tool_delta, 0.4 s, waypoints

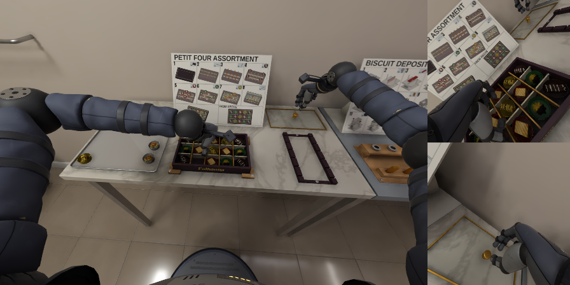R 404 409 596, 0 100 1, 7 -1 100, 14, tips 15 32 124, 24 62 125, 7 61 125, -10 40 66, -21 39 59. L -14 438 372, 0 100 0, -32 0 -95, 28, tips 16 -17 107, 16 -77 108, 6 -43 73, -10 -41 63, -22 -40 57. Base. Head 2 48. Camera 484, 0 74 67, 100 0 0

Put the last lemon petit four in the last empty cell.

R501500499500500500499t500500500i501500500m500500500r500500500l500500500 L361557493499500539501t500500500i500500500m500500501r500500501l501500502
